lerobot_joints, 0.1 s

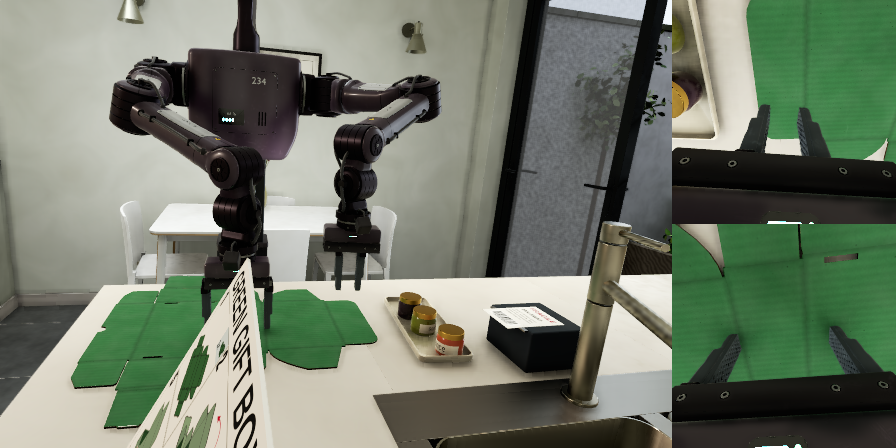R joints 78 0 -103 49 -70 -1 140, 563 -1 24, 3 2 -100, 0 -100 -2, 95. L joints 91 40 -112 91 -69 0 134, 504 217 74, 0 0 -100, -11 -99 0, 29. Torso joints 886. Base. Camera 1302 9 388, -95 21 -22, 20 98 7
{"right_j1.pos": 77.8, "right_j2.pos": 0.1, "right_j3.pos": -103.4, "right_j4.pos": 49.1, "right_j5.pos": -69.9, "right_j6.pos": -1.3, "right_j7.pos": 140.3, "right_grip.pos": 86, "left_j1.pos": 91.1, "left_j2.pos": 40.3, "left_j3.pos": -111.9, "left_j4.pos": 90.5, "left_j5.pos": -68.8, "left_j6.pos": 0.3, "left_j7.pos": 133.8, "left_grip.pos": 26, "t1.pos": 886.1, "forward.pos": 0.0, "left.pos": 0.0, "turn_left.pos": 0.0}

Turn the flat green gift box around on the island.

{"right_j1.pos": 77.8, "right_j2.pos": 4.3, "right_j3.pos": -102.7, "right_j4.pos": 54.7, "right_j5.pos": -67.4, "right_j6.pos": -4.0, "right_j7.pos": 141.1, "right_grip.pos": 50, "left_j1.pos": 89.1, "left_j2.pos": 41.7, "left_j3.pos": -110.8, "left_j4.pos": 99.8, "left_j5.pos": -68.9, "left_j6.pos": -4.4, "left_j7.pos": 140.1, "left_grip.pos": 0, "t1.pos": 886.2, "forward.pos": -0.1, "left.pos": 0.0, "turn_left.pos": 0.0}
